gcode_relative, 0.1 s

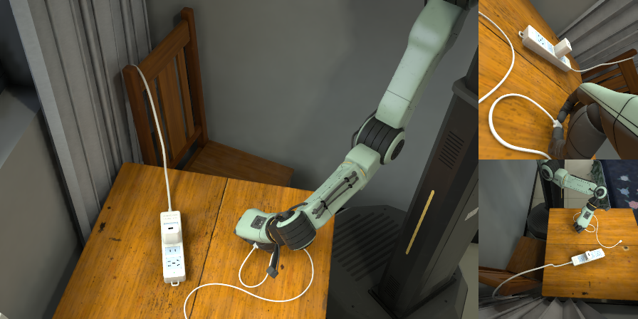R 80 512 671, 13 -31 -94, 92 38 0, 1, tips 22 41 128, 25 70 130, 8 53 82, -14 48 73. Camera -573 1050 1888, 56 -40 -73, -56 -83 2

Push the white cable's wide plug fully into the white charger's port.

G91 G1 X0.3 Y-0.1 Z8.1 A0.0 B0.0 C0.0 S0.0
M100 (thumb) 0.0 -3.0 1.6
M100 (index) -0.3 2.8 1.7
